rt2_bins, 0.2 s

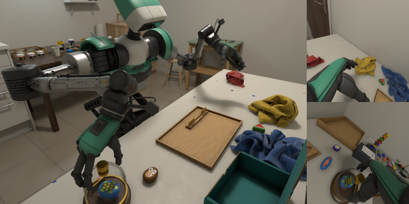R 480 -498 104, 2 -1 -100, 1 -100 1, 78, tips 16 1 125, 24 93 126, 6 94 125, -10 41 61, -22 40 55. L 521 256 207, 52 -57 -64, -62 -76 18, 96, tips 15 12 123, 21 -106 124, 4 -106 125, -13 -107 122, -28 -104 102. Base. Camera 782 -679 469, -56 69 -46, 78 63 0

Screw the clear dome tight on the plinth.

0 128 128 128 128 129 124 87 128 128 128 128 128 128 128 128 128 128 128 128 128 128 128 128 128 128 128 128 128 0 128 128 128 128 128 128 128 128 128 128 128 128 128 128 128 128 128 128
